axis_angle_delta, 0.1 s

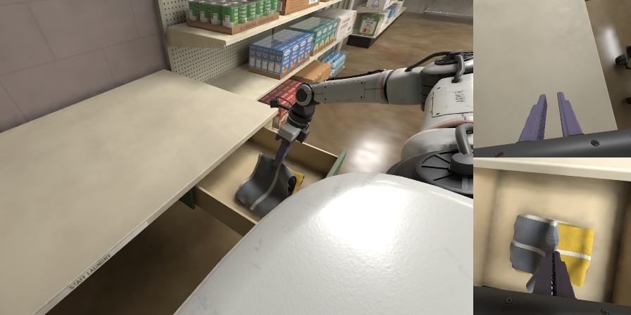R 363 -607 793, 17 13 -98, 3 -99 -12, 3. L 648 145 939, 7 -41 -91, -100 -3 -7, 22. Base. Head -52 42. Camera 121 -66 1332, 46 -59 -67, -79 -61 0

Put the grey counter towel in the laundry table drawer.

right position: 0.0 -1.1 -1.0; rotation: 0.99 0.11 0.07 0.7; gripper: 0.0
left position: 0.0 0.0 0.0
